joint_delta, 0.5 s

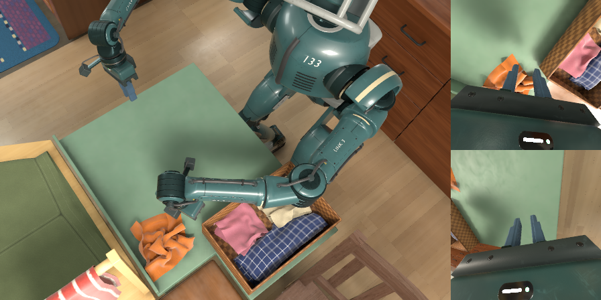R joints 101 53 -97 88 -67 81 29, 508 -242 120, 1 34 -94, 8 -94 -34, 20. L joints 94 16 -87 53 96 -102 -121, 571 131 105, -15 0 -99, -35 93 5, 30. Torso joints 246. Base. Camera 734 437 1212, -28 -31 -91, -79 61 4

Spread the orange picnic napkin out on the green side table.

L491464505434489486304500
